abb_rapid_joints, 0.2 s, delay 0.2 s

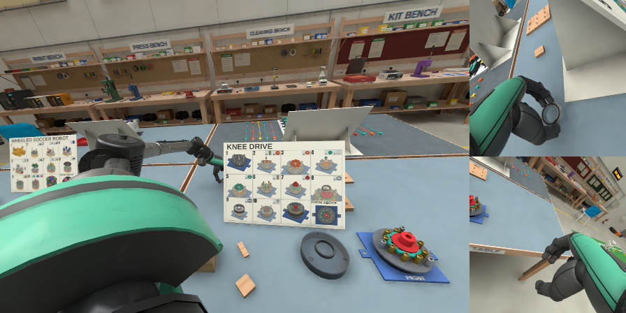R joints 108 92 -83 115 95 -61 4, 480 -351 1113, 16 6 -99, 92 34 17, 39, tips 15 20 125, 24 73 125, 6 74 126, -10 40 66, -21 39 60. L joints 69 90 -90 60 144 -50 -75, 402 654 847, 1 0 -100, -94 35 -1, 37, tips 15 -20 124, 24 -72 126, 7 -73 125, -10 -41 58, -22 -41 52. Torso joints 260. Base. Head 55 26. Camera 103 76 1338, 46 73 -50, 81 -57 -9
T_ROB_R: MoveAbsJ [108.1,91.9,-82.9,115.0,94.6,-60.5,4.3], vmax, fine, tool0;
T_ROB_R: g_MoveTo 38.5;
T_ROB_R: Set_thumb [14.7,20.1,124.5];
T_ROB_R: Set_index [24.0,73.3,125.3];
T_ROB_R: Set_middle [5.9,73.9,125.8];
T_ROB_R: Set_ring [-9.7,40.2,65.9];
T_ROB_R: Set_little [-21.1,38.7,59.7];
T_ROB_L: MoveAbsJ [69.3,89.8,-90.2,59.6,144.2,-49.6,-75.4], vmax, fine, tool0;
T_ROB_L: g_MoveTo 37.0;
T_ROB_L: Set_thumb [15.3,-20.3,124.3];
T_ROB_L: Set_index [24.0,-72.0,125.5];
T_ROB_L: Set_middle [6.8,-72.7,125.2];
T_ROB_L: Set_ring [-9.9,-40.9,57.5];
T_ROB_L: Set_little [-21.7,-40.6,52.4];
Set_torso [259.6];
Set_base [0.0,0.0,0.0];
Set_head [54.9,26.3];

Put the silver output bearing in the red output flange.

T_ROB_R: g_MoveTo 38.9;
T_ROB_R: Set_thumb [14.6,20.2,124.5];
T_ROB_R: Set_middle [5.9,74.3,125.8];
T_ROB_R: Set_ring [-9.8,40.2,65.9];
T_ROB_R: Set_little [-20.8,38.6,59.7];
T_ROB_L: MoveAbsJ [69.5,113.1,-86.5,86.0,140.2,-50.8,-70.4], vmax, fine, tool0;
T_ROB_L: g_MoveTo 22.0;
T_ROB_L: Set_thumb [16.2,-31.9,122.3];
T_ROB_L: Set_index [23.6,-65.6,124.5];
T_ROB_L: Set_middle [6.5,-66.9,123.8];
T_ROB_L: Set_ring [-9.8,-43.2,55.7];
T_ROB_L: Set_little [-21.6,-41.3,51.0];
Set_base [-0.1,0.1,0.0];
